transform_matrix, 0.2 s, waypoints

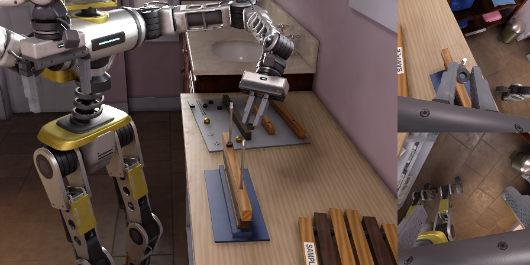R 336 -322 437, 0 0 -100, 0 -100 0, 110. L 542 61 302, 10 -70 -71, -99 -15 1, 19. Base. Camera 1054 -799 778, -55 70 -46, 78 62 1
right matrix: 1.000 0.000 0.000 0.336 0.000 -1.000 0.001 -0.322 0.000 -0.001 -1.000 0.437; gripper: 0.110
left matrix: 0.116 -0.988 0.103 0.542 -0.702 -0.155 -0.696 0.061 0.703 0.008 -0.711 0.302; gripper: 0.019
base: 0.000 0.000 0.000

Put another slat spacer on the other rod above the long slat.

left matrix: 0.104 -0.989 0.102 0.544 -0.701 -0.146 -0.698 0.057 0.706 0.001 -0.708 0.304; gripper: 0.013
